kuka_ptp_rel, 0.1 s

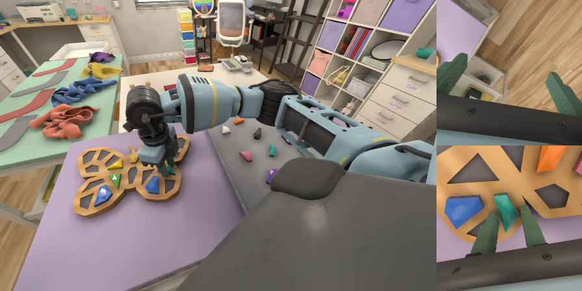R joints 111 33 -78 101 -98 98 31, 513 -143 35, -1 0 -100, 59 -81 0, 31. L joints 15 126 40 110 128 -94 39, 414 335 286, 0 0 -100, 0 100 0, 110. Torso joints 330. Base. Head -43 46. Camera 198 -55 431, 51 -47 -72, -68 -73 0

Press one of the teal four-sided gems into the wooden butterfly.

R: GRIP(37.8)
